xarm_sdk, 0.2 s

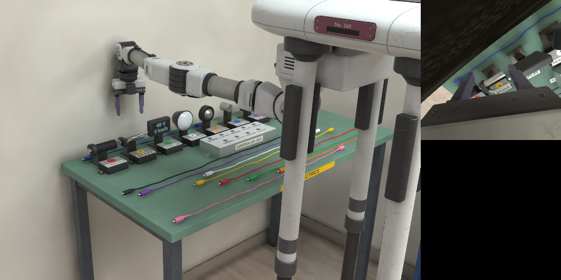R 953 57 143, 3 -1 -100, -38 -93 0, 74. Base. Camera -555 1044 732, 68 -63 -37, -67 -74 1
arm.set_servo_cartesian([953.4, 57.2, 143.2, 179.9, -2.1, -22.3])
arm.set_gripper_position(573)
base.move(0.0, 0.0, 0.0)

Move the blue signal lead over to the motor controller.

arm.set_servo_cartesian([956.6, 60.8, 88.4, 180.2, -2.9, -24.3])
